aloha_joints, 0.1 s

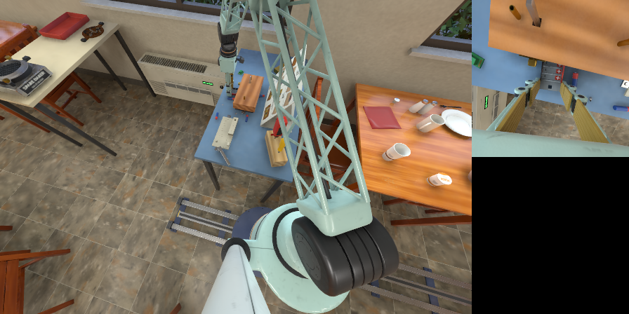R joints -19 61 78 0 41 116, 911 306 29, 1 0 -100, -99 11 -1, 57. Torso joints 235. Base. Camera 41 214 792, 43 3 -90, 6 -100 0
[-0.336, 1.058, 1.370, -0.003, 0.707, 2.020, 0.32, 0.235, 0.000, 0.000, 0.000]

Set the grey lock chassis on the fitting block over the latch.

[-0.335, 1.060, 1.363, -0.014, 0.716, 2.032, 0.28, 0.235, 0.000, 0.000, 0.000]
